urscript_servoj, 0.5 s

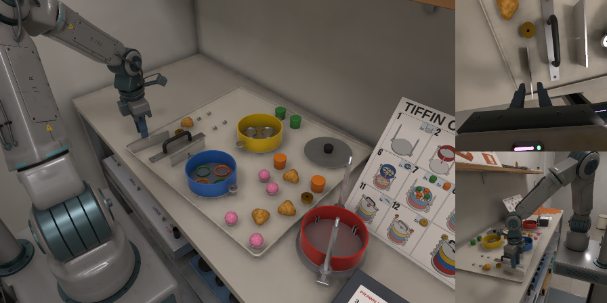R joints -86 30 -44 117 31 45 29, 338 341 70, 0 1 -100, -10 -99 -1, 24. Torso joints 515. Base. Camera 55 -482 668, 45 62 -64, 79 -62 -5
servoj([-1.5076, 0.5291, -0.7729, 2.0388, 0.5362, 0.7780, 0.5115])
rq_move(199)
set_torso([0.515])
set_base([0.000, 0.000, 0.0000])

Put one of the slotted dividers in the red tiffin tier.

servoj([-1.4948, 0.5468, -0.7576, 2.0435, 0.5546, 0.7585, 0.4954])
set_base([0.000, 0.000, -0.0001])
